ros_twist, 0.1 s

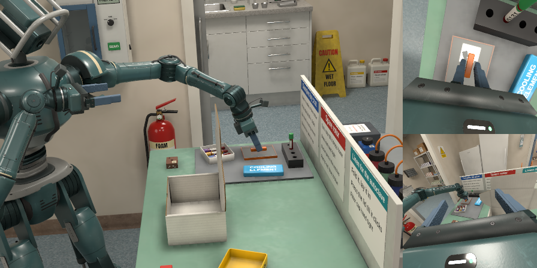R 377 37 1271, 42 90 -7, 90 -43 -2, 110. L 499 574 937, 26 26 -93, 68 -74 -2, 20. Base. Camera 1522 -929 1716, -60 71 -37, 78 63 -7

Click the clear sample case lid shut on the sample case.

right_twist: {linear: {x: 0.000, y: 0.000, z: 0.000}, angular: {x: 0.00, y: 0.00, z: 0.00}}
right_gripper: {position: 0.110}
left_twist: {linear: {x: 0.000, y: 0.000, z: 0.000}, angular: {x: 0.00, y: 0.00, z: 0.00}}
left_gripper: {position: 0.000}
cmd_vel: {linear: {x: 0.000, y: 0.000}, angular: {z: 0.00}}
